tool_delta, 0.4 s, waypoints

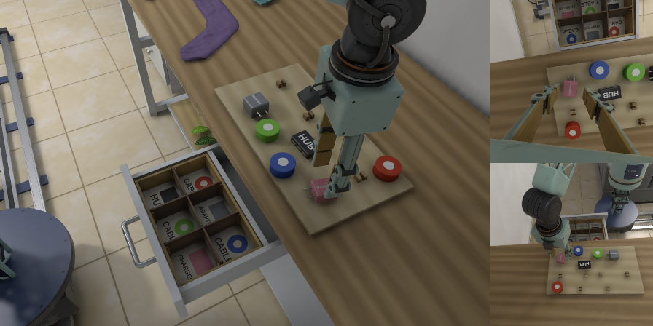R 160 563 432, -1 100 0, -18 0 98, 64. Base. Camera 755, 0 78 63, 100 0 0

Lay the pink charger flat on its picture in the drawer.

R499496532500498498485 B500500500
